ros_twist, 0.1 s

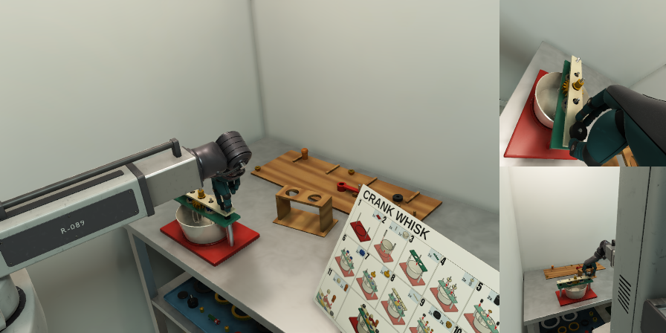R 639 107 1010, 0 0 -100, 22 98 0, 29, tips 15 26 122, 24 69 123, 6 69 123, -8 32 78, -18 32 70. Base. Camera 176 -913 1701, 42 78 -47, 84 -52 -11

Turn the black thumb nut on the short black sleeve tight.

twist: {linear: {x: 0.000, y: 0.000, z: 0.000}, angular: {x: 0.00, y: 0.00, z: -0.09}}
gripper: {position: 0.020}
thumb: {thumb_x: 0.000, thumb_y: 0.000, thumb_z: 0.000}
index: {index_x: 0.000, index_y: 0.000, index_z: 0.000}
middle: {middle_x: 0.000, middle_y: 0.000, middle_z: 0.000}
ring: {ring_x: 0.000, ring_y: 0.000, ring_z: 0.000}
little: {little_x: 0.000, little_y: 0.000, little_z: 0.000}
cmd_vel: {linear: {x: 0.000, y: 0.000}, angular: {z: 0.00}}
